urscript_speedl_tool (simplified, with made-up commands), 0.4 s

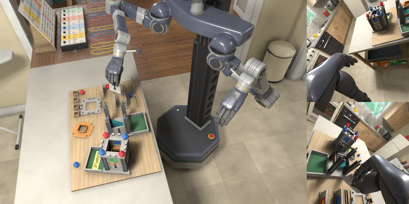R -227 1001 977, -11 98 -19, -27 -21 -94, 1, tips 15 38 124, 20 55 126, 4 53 124, -12 49 122, -28 50 109. L 288 940 716, 0 100 0, 74 0 67, 96, tips 15 12 123, 21 -106 124, 4 -106 125, -13 -107 122, -28 -104 102. Base. Camera 1219, -3 77 64, 100 3 0

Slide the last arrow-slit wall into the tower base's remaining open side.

right: speedl(in_tool([0.019, 0.098, -0.038, -0.20, 0.12, -0.65]), a=5)
right: rq_move(255)
right: set_thumb([-0.004, 0.000, -0.001])
right: set_index([0.000, 0.000, 0.000])
right: set_middle([0.000, 0.000, 0.000])
right: set_ring([0.000, 0.000, 0.000])
right: set_little([0.000, 0.000, 0.000])
left: speedl(in_tool([0.000, 0.000, 0.000, 0.00, 0.00, 0.00]), a=5)
left: rq_move(0)
left: set_thumb([0.000, 0.000, 0.000])
left: set_index([0.000, 0.000, 0.000])
left: set_middle([0.000, 0.000, 0.000])
left: set_ring([0.000, 0.000, 0.000])
left: set_little([0.000, 0.000, 0.000])
set_base([0.000, 0.000, 0.000])
